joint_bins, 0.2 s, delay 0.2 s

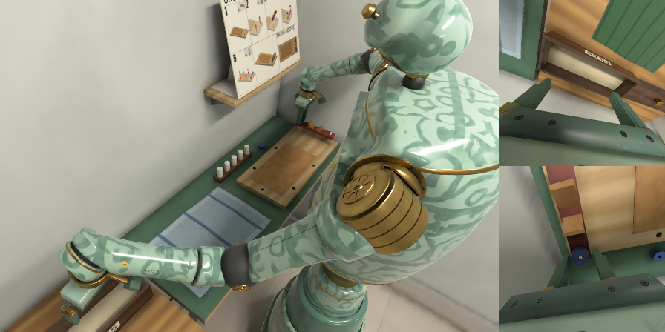R joints 31 78 -59 66 110 -67 15, 324 -636 93, 1 -1 -100, 20 98 0, 42. L joints 38 5 28 81 40 -126 16, 530 418 179, 26 -1 -97, 0 100 -1, 110. Torso joints 448. Base. Camera 125 608 882, 24 -70 -67, -92 -38 6

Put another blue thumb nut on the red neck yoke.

122 140 126 160 108 151 150 97 128 128 128 128 128 128 128 255 128 128 128 128
